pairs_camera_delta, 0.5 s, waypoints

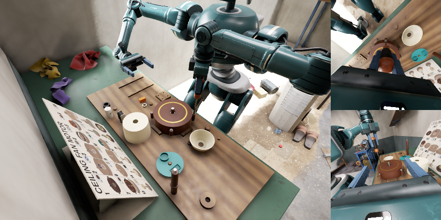R -110 -190 861, 63 54 -56, -77 46 -44, 100. L 128 -90 713, -1 70 71, -23 69 -68, 29. Base. Camera 1485, -1 -71 -71

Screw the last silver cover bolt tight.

R: position x=+0 y=+0 z=+0 | L: position x=+0 y=-4 z=-5 rotation rx=+0.0 ry=-14.5 rz=-15.6 grip=-29 | base forward=+0 left=+0 turn_left=+0.0
